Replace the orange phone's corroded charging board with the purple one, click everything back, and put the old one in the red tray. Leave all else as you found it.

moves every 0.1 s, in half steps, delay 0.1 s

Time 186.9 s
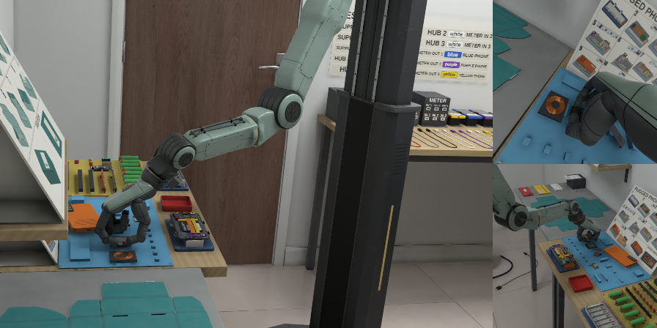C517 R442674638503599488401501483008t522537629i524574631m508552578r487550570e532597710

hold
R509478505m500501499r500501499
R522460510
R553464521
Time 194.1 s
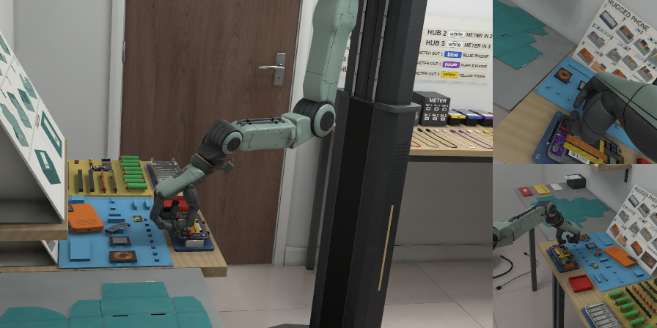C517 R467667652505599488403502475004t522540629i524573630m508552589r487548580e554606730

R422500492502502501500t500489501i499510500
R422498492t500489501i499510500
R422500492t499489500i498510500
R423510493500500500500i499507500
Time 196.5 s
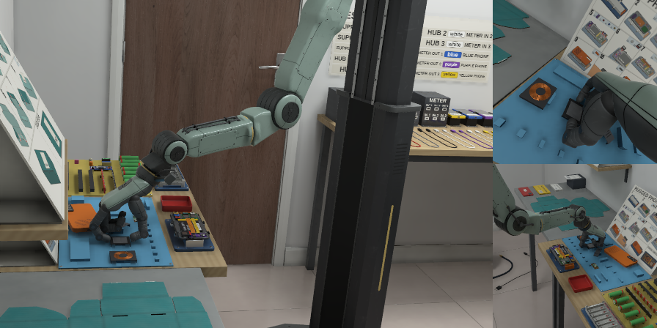C517 R439676648506599489403503475025t522525629i523586631m508552589r487548580e532598715

R500500500t500501499i500499499
Rt500504498i500496498m500500498r500500498
Rt500507498i501494498m500500496r500500496
Rt501508498i501493498
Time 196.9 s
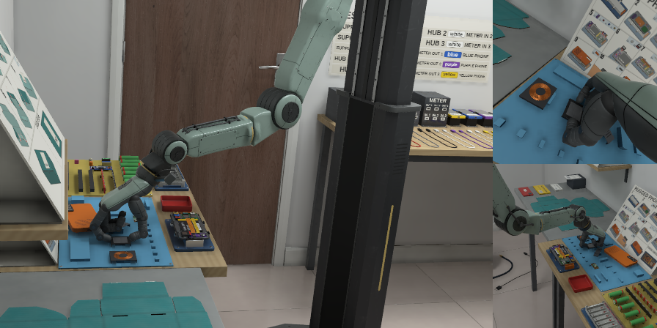C517 R439676648506599489403503475025t522526629i522586630m508552587r487549578e532598715

Ri501492498m500500496r500500496
R500494500m500500496r500500497
R500488500499500502500m500500496r500500497
R500486500501500503500m500500496r500501497
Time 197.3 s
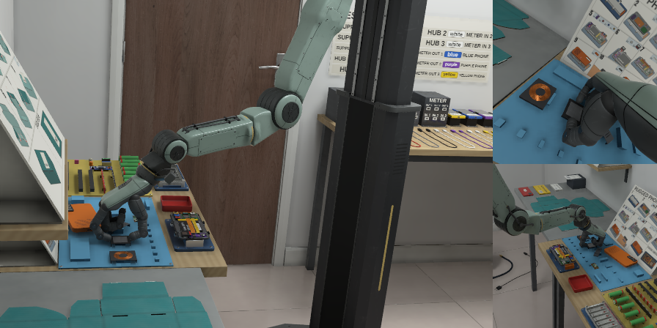C517 R439675648506599489403503475025t523526629i522586631m508552582r487549574e532599716

R500488500
Rm500500496r500501497
R500498500
Rm500501497r500501497
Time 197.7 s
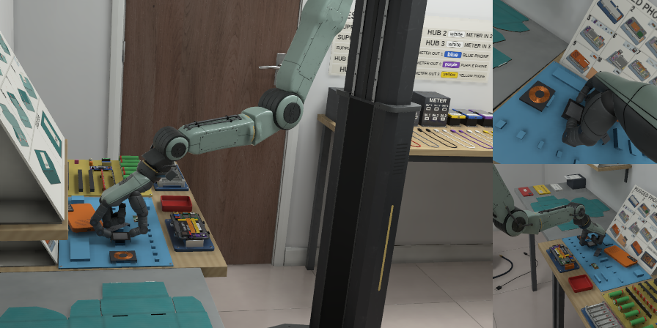C517 R439673648505599489403502475025t523526629i522586631m508552577r487550570e533599716

hold
R502496501
R508478507m500501500r500501499
R518460517
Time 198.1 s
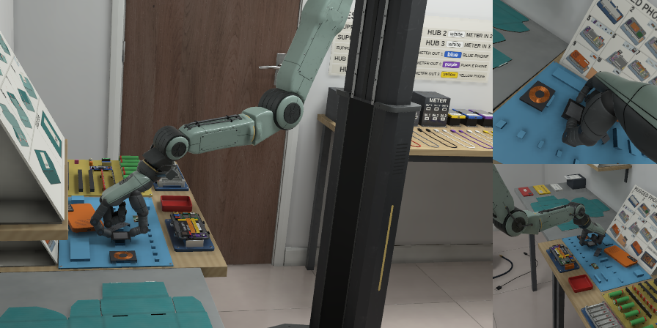C517 R440671649505599489403502476025t523526629i522586631m508553576r487551568e534599717

R543464541
R568480562
R580494573
R584498575
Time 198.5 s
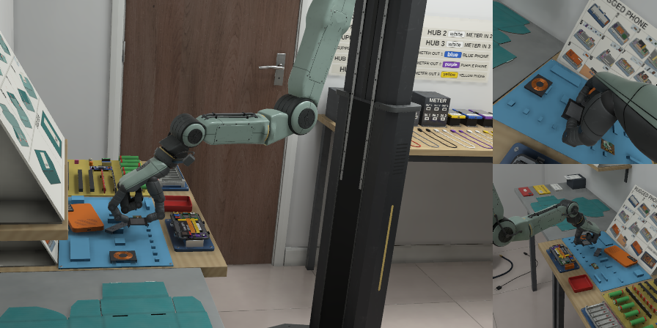C517 R452666661505599489403502476026t523526629i522586631m508554576r487551567e548605728

R584502575
R581504576
R579504572
R573502567
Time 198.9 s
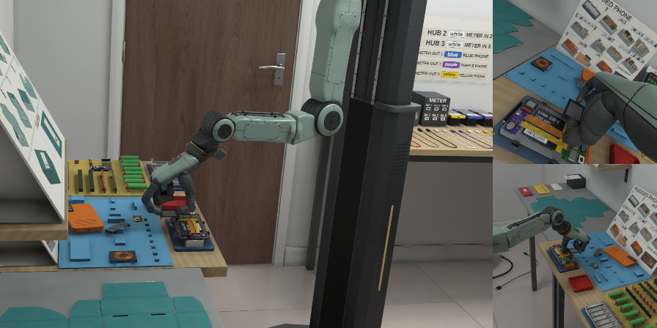C517 R470666677505599489403502476026t523526629i522586631m508554576r487551567e568607742

R556506550
R535508531
R516506516
hold
